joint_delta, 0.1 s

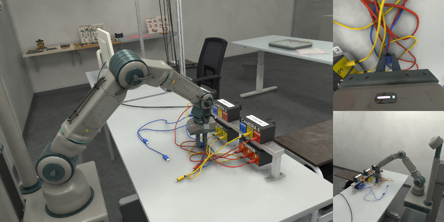R joints 15 40 27 93 -13 49 -64, 615 62 18, 2 12 -99, -98 19 0, 16. Torso joints 344. Base. Camera 166 -804 609, 30 87 -40, 93 -37 -9

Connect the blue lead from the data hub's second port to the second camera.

R503496502499502505497484 B500500500
